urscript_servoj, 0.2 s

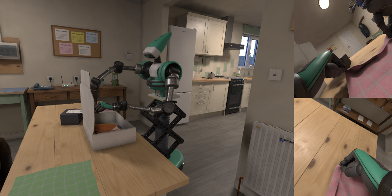R joints 107 13 -122 62 93 -75 146, 644 -110 838, 21 33 -92, -3 -94 -34, 0, tips 14 48 122, 22 52 126, 5 48 125, -12 47 122, -28 49 109. L joints 25 26 -33 97 -31 -22 62, 641 105 838, 72 -18 -67, -65 15 -75, 0, tips 13 -48 124, 22 -50 126, 4 -48 126, -13 -47 122, -28 -49 109. Torso joints 220. Base. Camera 837 1292 1205, -46 -87 -21, -89 46 3
servoj([1.8655, 0.2251, -2.1225, 1.0764, 1.6149, -1.3080, 2.5431]) # right
rq_move(255) # right
set_thumb([0.014, 0.048, 0.122]) # right
set_index([0.022, 0.052, 0.126]) # right
set_middle([0.005, 0.048, 0.125]) # right
set_ring([-0.012, 0.047, 0.122]) # right
set_little([-0.028, 0.049, 0.109]) # right
servoj([0.4296, 0.4570, -0.5773, 1.6890, -0.5493, -0.3816, 1.0811]) # left
rq_move(255) # left
set_thumb([0.013, -0.048, 0.124]) # left
set_index([0.022, -0.050, 0.126]) # left
set_middle([0.004, -0.048, 0.126]) # left
set_ring([-0.013, -0.047, 0.122]) # left
set_little([-0.028, -0.049, 0.109]) # left
set_torso([0.220])
set_base([0.000, 0.000, 0.0000])

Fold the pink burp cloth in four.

servoj([1.8432, 0.2218, -2.1013, 1.0532, 1.5846, -1.3017, 2.5445]) # right
set_thumb([0.020, 0.078, 0.104]) # right
set_index([0.019, 0.028, 0.114]) # right
set_middle([0.005, 0.037, 0.119]) # right
set_ring([-0.012, 0.046, 0.122]) # right
servoj([0.4014, 0.3811, -0.5251, 1.6531, -0.6515, -0.3544, 1.1006]) # left
rq_move(254) # left
set_thumb([0.020, -0.083, 0.103]) # left
set_index([0.018, -0.027, 0.114]) # left
set_middle([0.005, -0.036, 0.119]) # left
set_base([0.000, 0.000, 0.0002])
